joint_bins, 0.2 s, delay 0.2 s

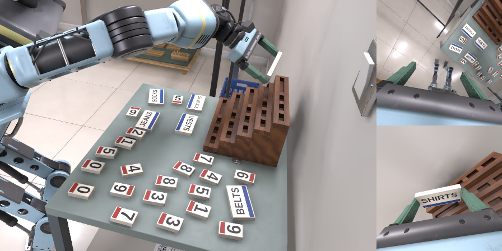R joints 145 6 -122 55 65 -64 -68, 803 -161 209, 78 -37 -50, -59 -71 -40, 99. L joints 167 24 -94 73 -53 115 -125, 475 154 384, 0 0 -100, 0 -100 0, 110. Torso joints 331. Base. Camera 356 -959 594, 22 79 -58, 97 -21 8

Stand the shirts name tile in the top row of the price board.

117 116 127 99 124 137 96 207 129 128 128 127 128 129 128 255 127 128 128 128
